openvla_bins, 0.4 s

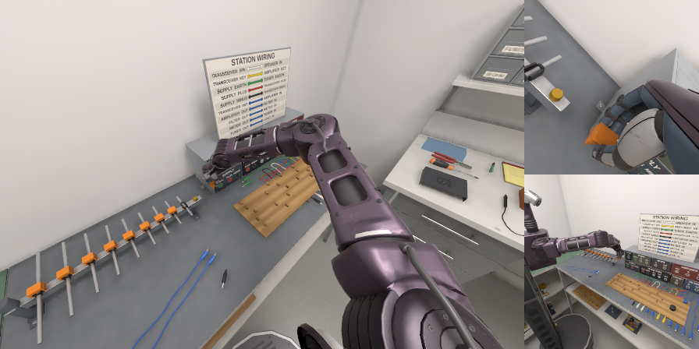R -186 30 666, 0 74 67, -76 -43 48, 18, tips 12 23 105, 20 53 106, 5 53 105, -8 35 47, -18 35 43. Base. Head -28 42. Camera 1455, 0 -74 -67

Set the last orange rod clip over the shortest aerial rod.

69 149 105 129 138 138 10 128 128 128 128 128 128 128 128 128 128 128 128 128 128 128 128 128 128 128 128
